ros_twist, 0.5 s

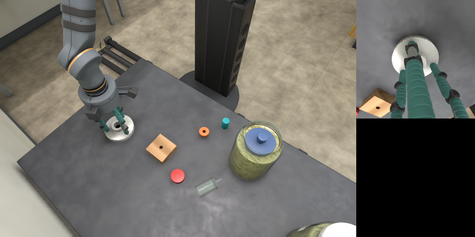R 637 71 30, 0 0 -100, 0 -100 0, 63. Camera 772 501 675, -37 -37 -85, -64 77 -6

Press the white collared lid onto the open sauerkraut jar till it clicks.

twist: {linear: {x: 0.000, y: 0.000, z: 0.000}, angular: {x: 0.00, y: 0.00, z: 0.00}}
gripper: {position: 0.027}
